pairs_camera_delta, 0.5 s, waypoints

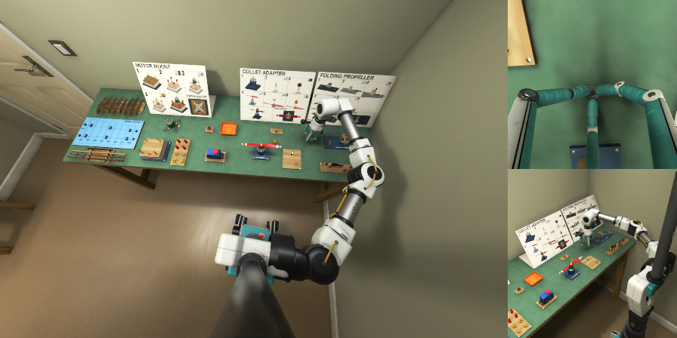R 343 -185 1067, 0 36 93, 61 -74 28, 11, tips 0 -11 198, 10 6 199, -11 7 198. Base. Camera 943, 0 -36 -93

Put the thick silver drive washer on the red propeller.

position x=-18 y=-14 z=-50 rotation rx=-0.2 ry=-0.3 rz=-2.0 grip=-11 thumb thumb_x=+0 thumb_y=+8 thumb_z=-3 index index_x=-12 index_y=-7 index_z=-5 middle middle_x=+11 middle_y=-7 middle_z=-4
